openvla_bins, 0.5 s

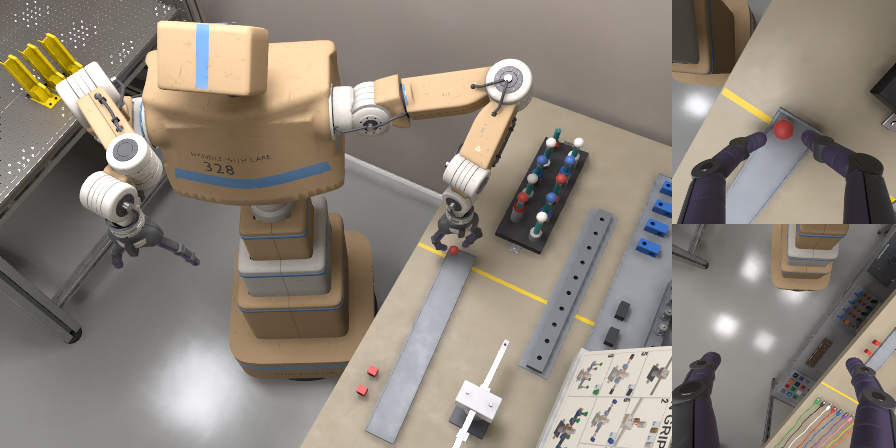R -342 72 1269, 8 49 87, 100 -4 -7, 126, tips 0 -74 146, 0 74 147. L 289 51 1624, 8 49 87, 99 -15 -1, 35, tips 0 26 146, 0 -26 146. Base. Camera 2365, -8 -49 -87

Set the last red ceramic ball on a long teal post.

128 128 128 128 128 128 255 128 128 128 128 128 128 130 137 141 128 128 128 54 128 125 128 128 131 128 128 128 128
